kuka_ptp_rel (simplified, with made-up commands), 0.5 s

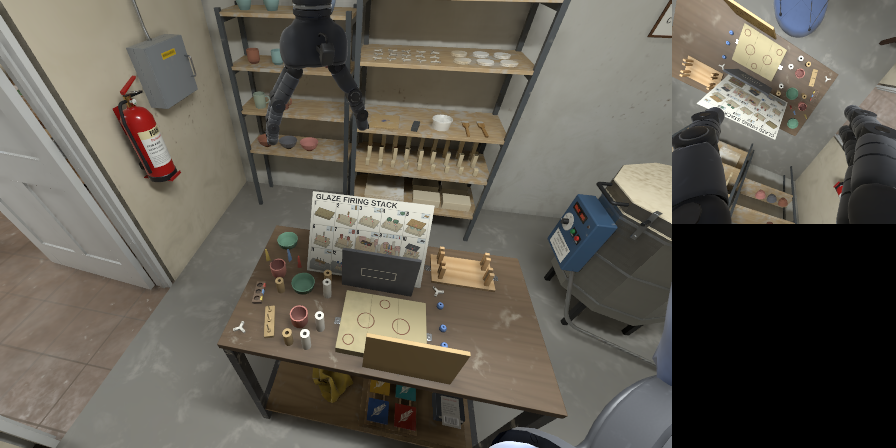R joints 142 27 -124 110 -68 40 77, 682 -132 647, 0 0 -100, 0 100 0, 152, tips 0 -92 177, 15 90 178, -15 90 178. Torso joints 905. Base. Camera 137 -28 906, 71 -18 -68, -25 -97 0

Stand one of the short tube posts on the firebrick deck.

PTP_REL {A1 0.02, A2 -0.07, A3 0.07, A4 0.05, A5 -0.01, A6 0.01, A7 0.12}
SET_base({forward 0.8, left -32.8, turn_left 3.27})
